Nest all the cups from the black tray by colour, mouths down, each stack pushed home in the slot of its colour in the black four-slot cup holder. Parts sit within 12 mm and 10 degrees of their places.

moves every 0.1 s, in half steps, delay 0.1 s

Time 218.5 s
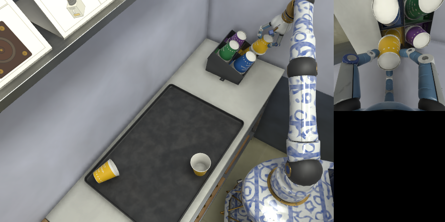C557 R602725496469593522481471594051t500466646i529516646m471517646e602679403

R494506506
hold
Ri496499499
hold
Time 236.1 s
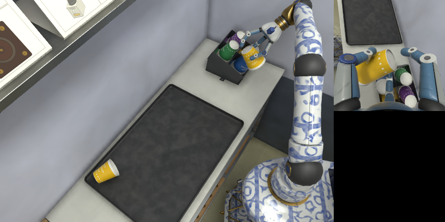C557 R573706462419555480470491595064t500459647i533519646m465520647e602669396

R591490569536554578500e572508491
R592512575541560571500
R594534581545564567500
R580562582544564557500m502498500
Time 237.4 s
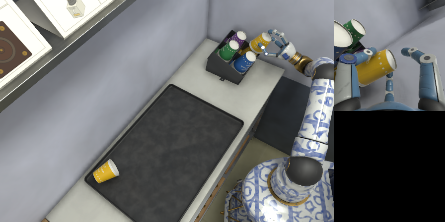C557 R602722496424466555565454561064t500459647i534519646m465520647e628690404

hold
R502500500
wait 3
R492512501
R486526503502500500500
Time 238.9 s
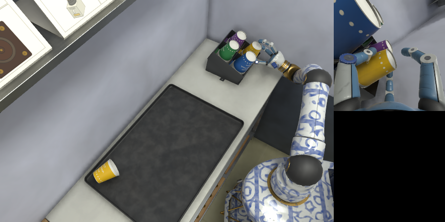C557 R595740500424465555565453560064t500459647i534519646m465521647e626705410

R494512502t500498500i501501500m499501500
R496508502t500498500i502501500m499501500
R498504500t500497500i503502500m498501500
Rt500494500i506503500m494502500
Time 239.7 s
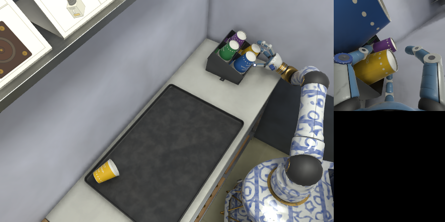C557 R594744501424465555565453560087t500447646i543525646m455526647e625707411

R513460489
R520428476498498500500
R521402462496494498500e499406466
R497392438491484491500e485386455
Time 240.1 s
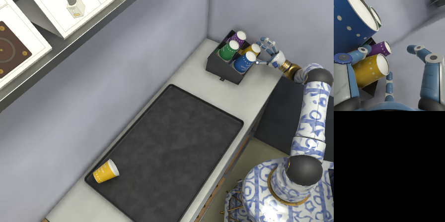C557 R596735498424466555565454561090t500447647i545526646m454527647e626699409

R462398415485472485500
R425428401481464481500
R398462399478460478500t500502500i499500501m501499500
R382488402478458474500t500503500i496498501m503498500
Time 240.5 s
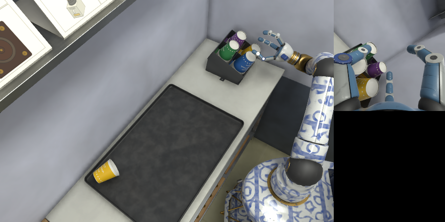C557 R589716481413478544549455575090t500447647i545526646m454527647e621675398

R377500405480458469500t500501500i499500500m501499500
R375506405484460469500t500502500i497498500m503498500
R375508405486462469500t500499500i501501500m500500499
R373510403488464467500
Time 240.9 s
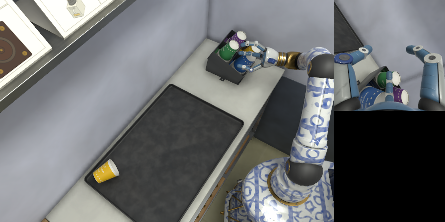C557 R563716461402502520518460590086t500449647i543525647m455526647e609662388

R375510405490468467500t500499500i502501500m499501500
R373512405494470466500
R375512407498470468500
R377514407500472468500
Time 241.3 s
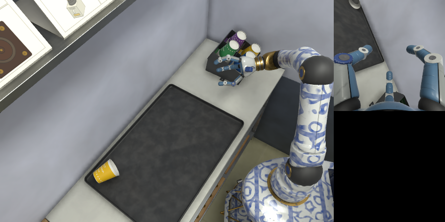C557 R536719440403525496488467594087t500448647i544526647m455526646e597653377

R375516405502474468500
R375518405506478469500
R375518407508480473500
R377520407510480475500
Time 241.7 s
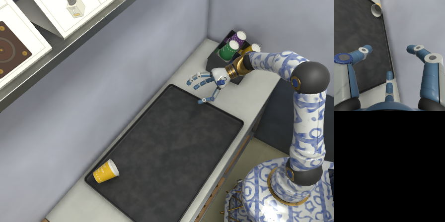C557 R513723421412544481466471589088t500448647i545526647m455526647e587649368

R377522407514480477500
R375524405516482479500
R377524405517484481500
R377526407519486485500
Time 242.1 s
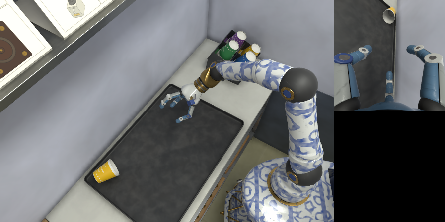C557 R487728401425560473448471580088t500448647i545526647m455526647e577649363

R377526405519486489500
R375528405521486490500
R377530405521488492500
R375532405522488496500
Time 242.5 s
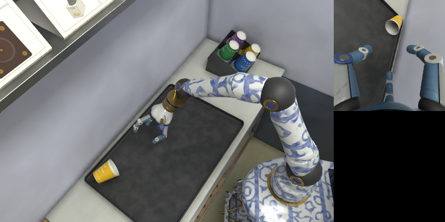C557 R458735378437573474435467568088t500448647i545526647m455526647e562654359

R377534407522488500500
R377544413520490503500
R384554420516492505500
R410554445510494505500
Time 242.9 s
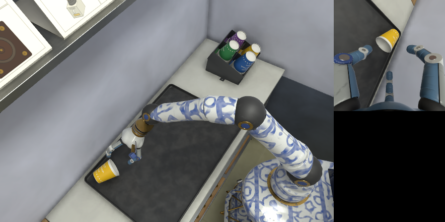C557 R432743358440578480428459556088t500448647i545526647m455526647e543665350

R444544470506498504500
R473524490
hold
R500502504500500502500
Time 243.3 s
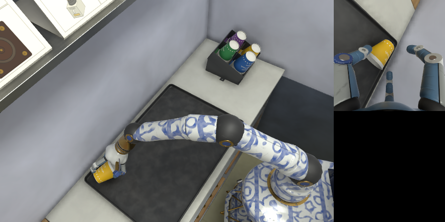C557 R418752350440578483427455552088t500448647i545526647m455526647e532676345

hold
hold
hold
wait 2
R500500502
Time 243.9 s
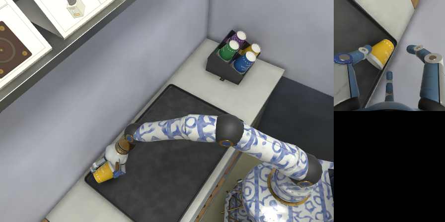C557 R418752350439577483428455552088t500448647i545526647m455526647e532676346

hold
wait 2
R488510495t500501500i498499500m502499500
R471524490500498500500t500505499i494496499m506496499
R461542489t500501500i498499500m502499500
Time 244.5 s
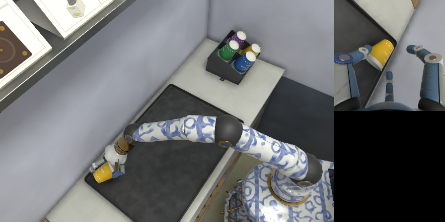C557 R416753350439577482428455552086t500449647i544526647m456526647e531677346

R459550489t500506500i494496500m506496500
R461550487t500504500i497498500m503498500
R465544487t500509500i496498500m504497500
R473532492t500505500i496498500m504497500
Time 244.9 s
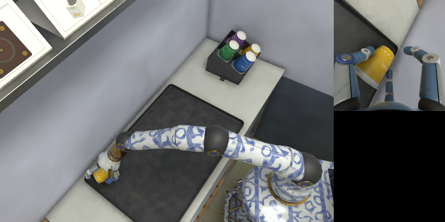C557 R408763347440578482427455551074t500455647i539522647m461522646e523690344

R484520497t500505500i496498500m504498500
R492510499t500501500i499500500m501500500
Rt500504499i496498499m504497499
Rt500507498i492495498m508494498
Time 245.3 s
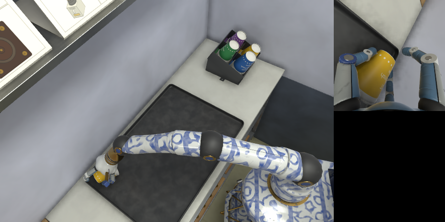C557 R405767346439578482427455552067t500459647i535521647m464522646e520697344

Rt500509498i490494498m510492498
R500496500
R504478504t500511499i494496499m510491498
R515460515500498498500t500508499i498499500m507491498
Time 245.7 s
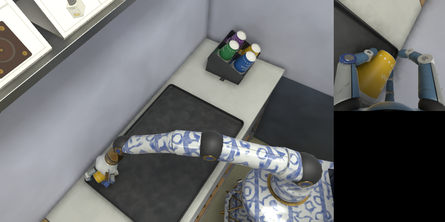C557 R405767346439577482427455552056t500462646i526515645m467521646e520697344

R543458541501494492500t500506499i502501500m504492499
R571466569501492486500t500503499i505503501m502493499
R599480591497488482500t500502500i505503502m501495500
R616492604495482482500t500502500i505503502m501496500
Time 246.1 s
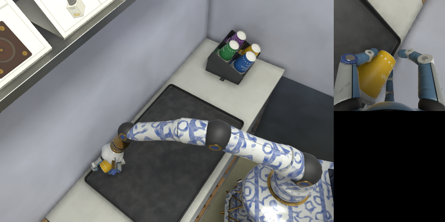C557 R416759356445581480422459548056t500462646i528516645m467520646e525688348

R620498609493480484500t500501500m501497500
R620498609489480487500i503502500m501498500
R622498609487478491500m501499500
R622498609486476495500i502501500
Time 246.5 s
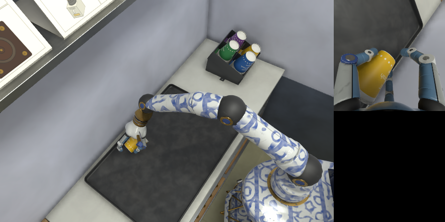C557 R441758379455584468413468539061t500462647i532519646m465520647e537678364

R614500600484478499500t500501500
R599504587484482503500e541512563
R569510559488488503500
R537514533494492500500
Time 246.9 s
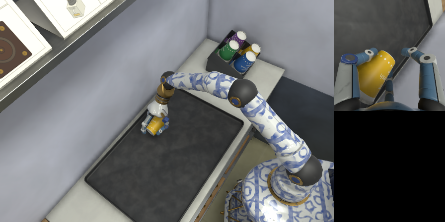C557 R463758398459579455409470529062t500462647i533519646m465520647e548677380

R515512515m501499500
hold
hold
hold
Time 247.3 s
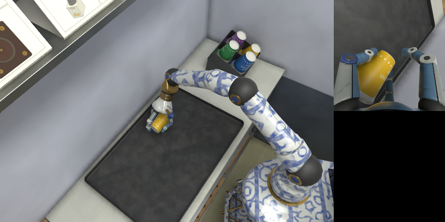C557 R466760401460579452408471528062t500462647i533519646m465520647e549679383

R500510498506496498500
R500520496510492497500
R500526496508494499500
R502528500t500501500m501499500
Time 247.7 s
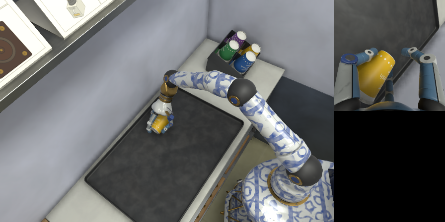C557 R466763400463581454407471523062t500462647i533519646m465520647e548680383

R502524500t500501500m501500500
R500518500t500499500m499500500
R500510500t500498500i501501500m499501500
R500506500t500497500i502501500m498501500
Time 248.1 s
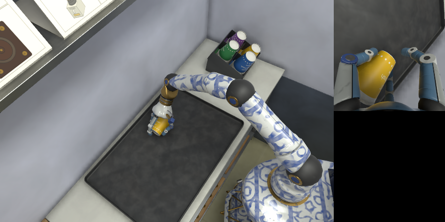C557 R466768400463581455407470523063t500461647i533519646m465521647e547682383

Rt500497500i503502500m497501500
Rt500494500i506503500m495502500
Rt500492500i508504500m493503500
Rm495503500
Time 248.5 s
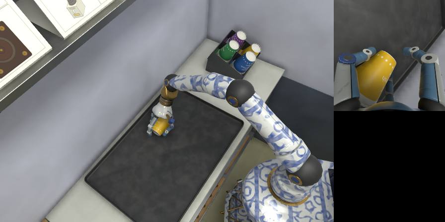C557 R466768400463581455407470523072t500456647i537522646m461522647e547682383

Rt500499500i501501500m500500499
Rt500502500
Rm502499500
hold
R502498500t500498499i502501500m498501500
R506482506t500497500
R511464513
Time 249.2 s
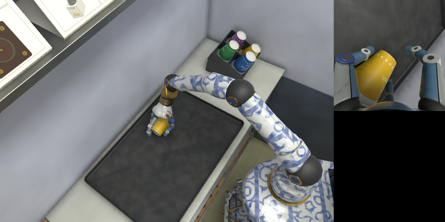C557 R466768400463581455407470523077t500453647i540523647m459523647e547682383

R511452517504498494500t500499500m499501500
R509446515509496485500
R498450500520494470500
R485458487533492457500t500498500i502501500m498501500
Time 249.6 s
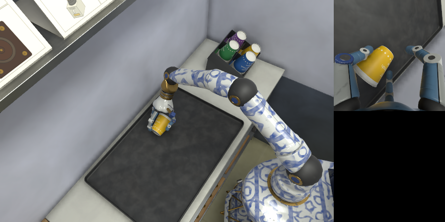C557 R469759403467584457406474521081t500451647i542524646m458524646e548679381

R476464478548494450500t500496500i504502500m496502500
R476466474558498450500i504502500
R478472476561502459500
R482486479558504470500
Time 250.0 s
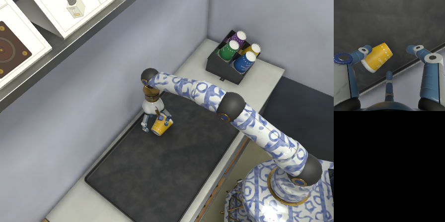C557 R466752401499599485401501513088t500448647i545526647m455526647e536681367

R491502489543502483500
R498514494525500492500
R500512500
R500504500
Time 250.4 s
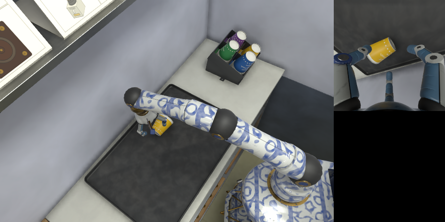C557 R465752399513598516402511517090t500447647i546526646m454526646e530683354

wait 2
R500500500
hold
R500502500
hold
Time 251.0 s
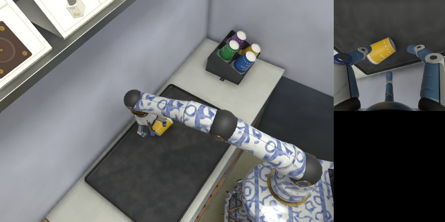C557 R465752399514598517402511517090t500447647i546526646m454526646e529683354

hold
R500500498
hold
hold
R500516500t500502500i497498500m503498500
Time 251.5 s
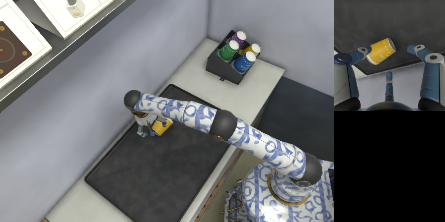C557 R465753399514598517402511517090t500447647i546526646m454526646e529683354

R502536500502498498500t500506500i492496500m508496500
R502552502502496498500t500501500i499500500m501500500
R506560506500496500500t500502500i499499500m501499500
R507560508t500505500i496497500m504497500
